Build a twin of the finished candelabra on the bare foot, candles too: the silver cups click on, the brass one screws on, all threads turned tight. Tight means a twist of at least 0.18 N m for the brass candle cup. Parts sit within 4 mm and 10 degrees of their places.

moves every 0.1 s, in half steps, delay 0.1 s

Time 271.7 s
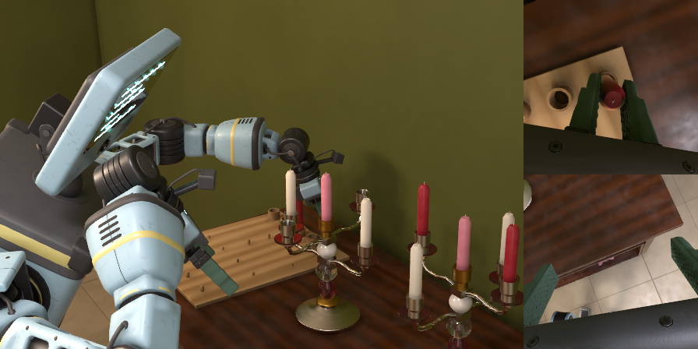C521 R477640520553582521536500407110e458639446 L530703694537593499499500400020e432648700

L497444495
L489424489
L476412475
L461412460
L453414453
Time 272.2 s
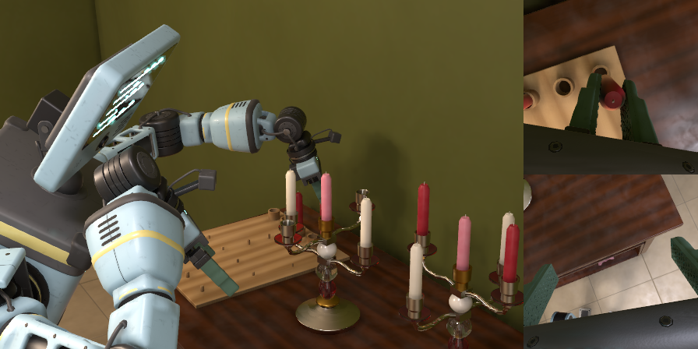C521 R477640520553582521536500407110e457638446 L527686691538593499498500400020e430642701

L452418449
L450420449
L449418446e482472503
L451420447
L451418447
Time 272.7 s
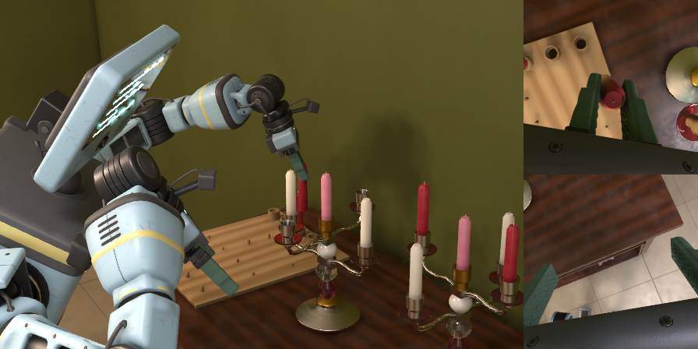C521 R477640520553582521536500407110e457638446 L514663677538593499498500400020e424636703

L451420447
L452424443
L452430433
L455436423
L458450413500500500500
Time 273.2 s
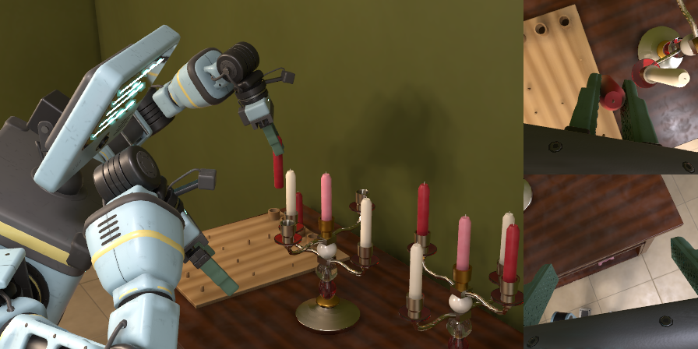C521 R477640521553582521536500407110e457638446 L500642662538593499498500400020e425629702

L464462405e530458473
L477476398e541458466
L491486393e549460458
L509498393e558464448
L523506396e562470443
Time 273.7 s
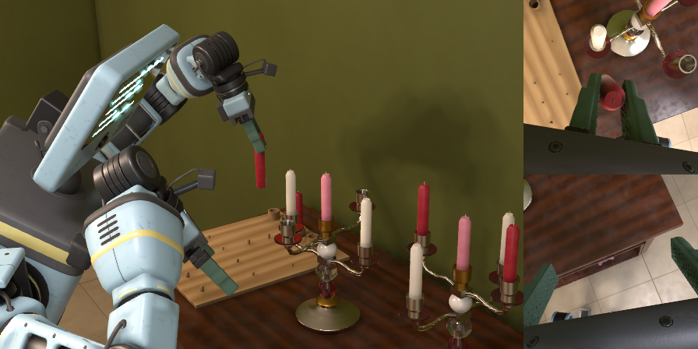C521 R477640520553582521536500407110e457638446 L492633636538593500499500400020e435619693

L531512405e558476442
L532514417
L524512442
L516506465
L506502485
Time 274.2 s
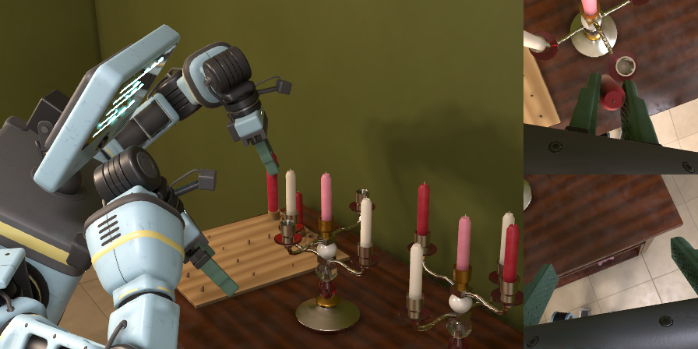C521 R477640520553582521536500407110e457638446 L499636612537593500498500400020e449613678

L501500496
hold
hold
L510500493
L520502487
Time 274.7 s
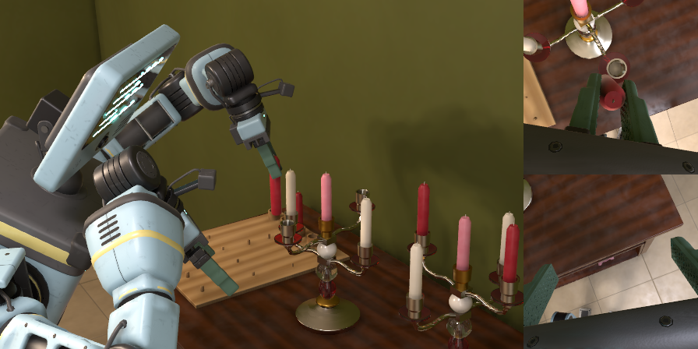C521 R477640520553582521536500407110e457638446 L500636610537593499498500400020e450613677

L524510482
L523516484501500498500
L515520492
L505522497
L500522500
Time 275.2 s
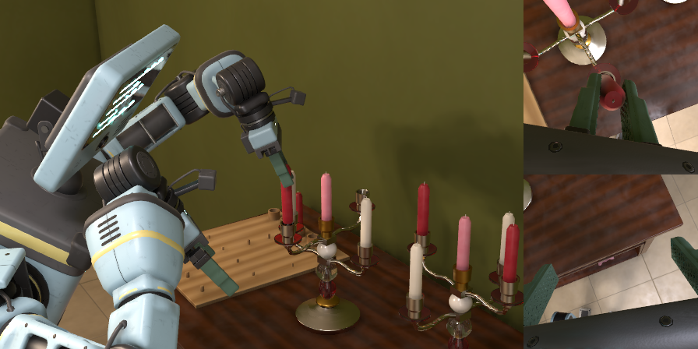C521 R477640520553582521536500407110e457638446 L505641606538593500498500400020e454614673

L498520499
L500518500
L500516500
L499510502
L500504500
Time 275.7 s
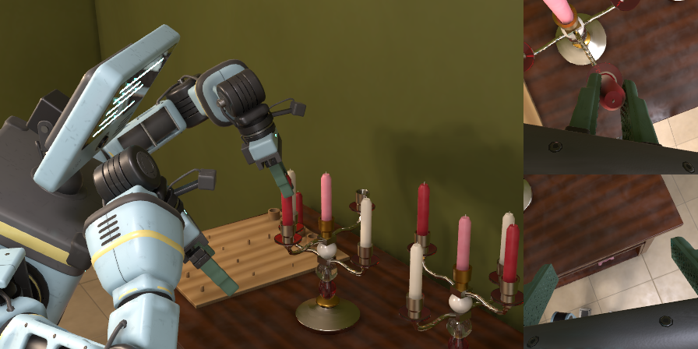C521 R477640520553582521536500407110e457638446 L505645606538593499498500400020e454616674

hold
hold
L500500500500500500517
hold
hold
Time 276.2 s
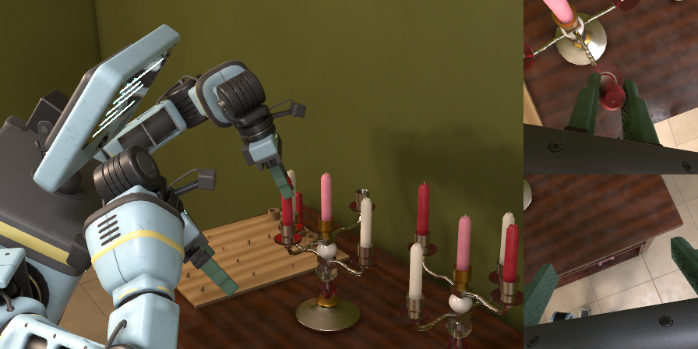C521 R477640520553582521536500407110e457638446 L505645606538593499498500400028e454616674

hold
L500498500
L500486500
L499470502
L501446511
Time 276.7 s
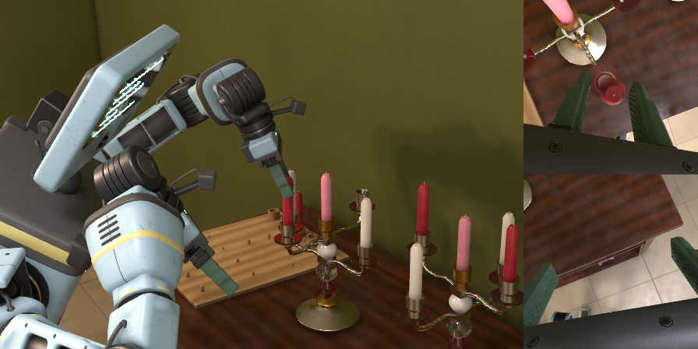C521 R477640520553582521536500407110e457638446 L505643606538593499498500400037e454616674

L501432525e483470501
L502456559
L506490591
L508516606
L507526608
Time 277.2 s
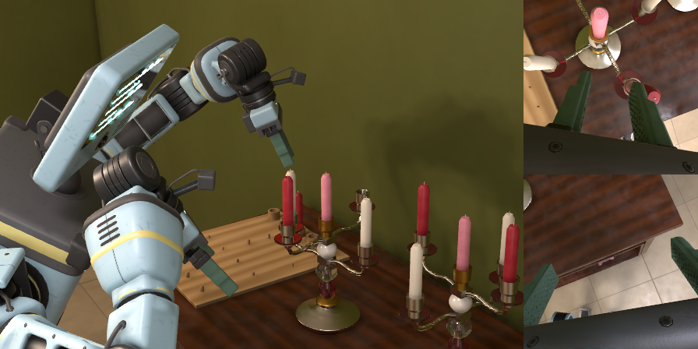C521 R477640520553582521536500407110e457638446 L506633621538593499498500400037e449614680

L506528605
L506528605e450534550
L508526606e450530544
L508526606500500500500e454532539
L506528605e457532534
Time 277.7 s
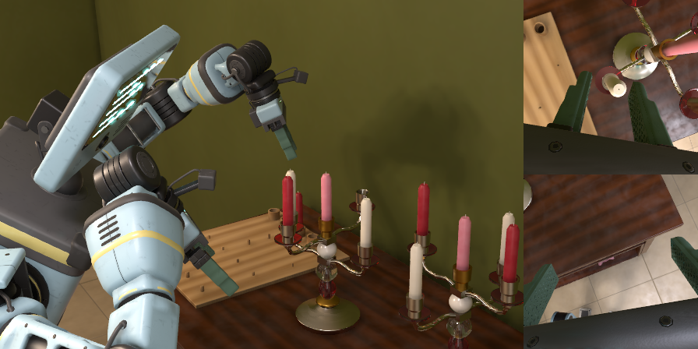C521 R477640520553582521536500407110e457638446 L508641651538592499498500400037e436624695

L506528604e459526528
L508528604
L506532605500500500500
L505540601
L506548597
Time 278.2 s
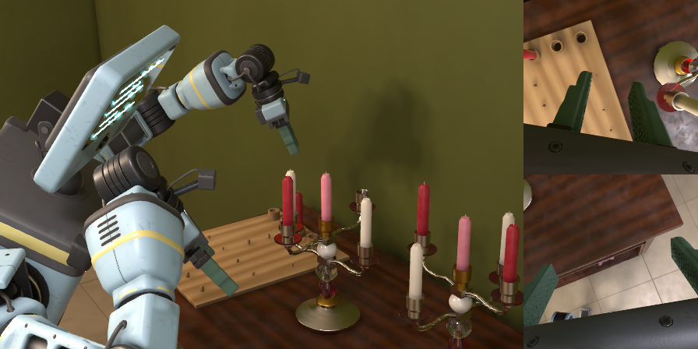C521 R477640520553582521536500407110e457638446 L510649679538593499498500400037e425632702

L506558591
L505566587
L504574580502500501500
L504580574
L506584568500500500500
